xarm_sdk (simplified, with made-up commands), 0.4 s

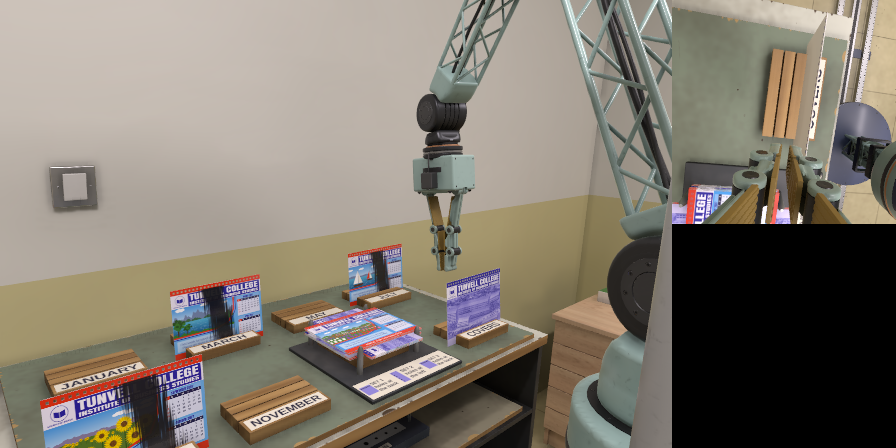R 537 -158 198, -14 2 -99, -99 0 14, 8. Camera -147 731 498, 76 -62 -20, -63 -78 2
arm.set_servo_cartesian([536.8, -158.0, 197.8, 172.0, 1.1, -90.1])
arm.set_gripper_position(39)

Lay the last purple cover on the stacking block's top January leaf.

arm.set_servo_cartesian([506.7, -205.2, 203.3, 173.9, -0.1, -90.1])
arm.set_gripper_position(44)
